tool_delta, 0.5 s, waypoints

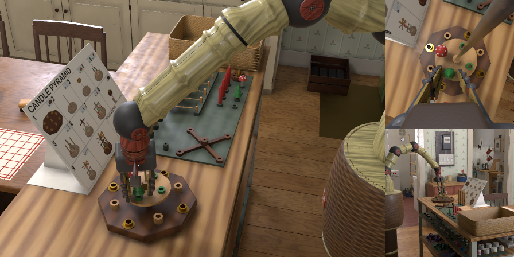R -123 807 886, -3 96 28, 99 -1 13, 43. Base. Camera 907, 1 57 82, 100 -2 0

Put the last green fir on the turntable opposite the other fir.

R520500434 B500500500
